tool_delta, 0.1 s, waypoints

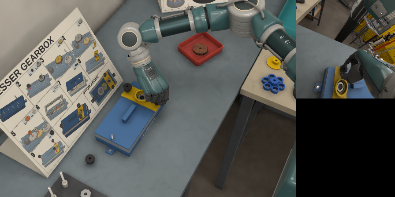R 28 964 737, 0 100 -1, 62 -1 -78, 12, tips 15 28 124, 16 65 125, 7 45 63, -10 43 56, -22 42 51. Base. Camera 1043, 0 79 61, 100 0 0

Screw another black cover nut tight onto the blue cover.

R500500501501499610488t501514496i502485495m500499501r500500500l500500500 B500500500
